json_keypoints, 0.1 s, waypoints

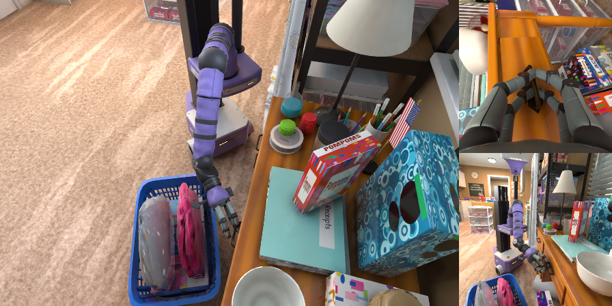R 777 -366 636, 96 -8 -28, -28 3 -96, 0, tips 18 -5 147, 18 7 147, -18 6 146, -18 -6 146. Camera 1021 -516 1444, -51 29 -81, 50 86 -1
{"arm": {"points": [661.7, -356.8, 669.6, 779.3, -366.7, 645.7, 773.8, -366.2, 626.5], "thumb": [18.4, -4.7, 147.0], "index": [18.4, 7.4, 146.9], "middle": [-18.4, 5.5, 146.0], "ring": [-18.4, -5.6, 145.8]}}

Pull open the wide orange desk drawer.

{"arm": {"points": [643.1, -376.1, 671.4, 760.3, -386.7, 645.7, 754.4, -386.2, 626.6], "thumb": [18.4, -0.5, 144.8], "index": [18.4, 0.9, 143.9], "middle": [-18.4, 1.1, 144.0], "ring": [-18.4, -1.3, 143.9]}}
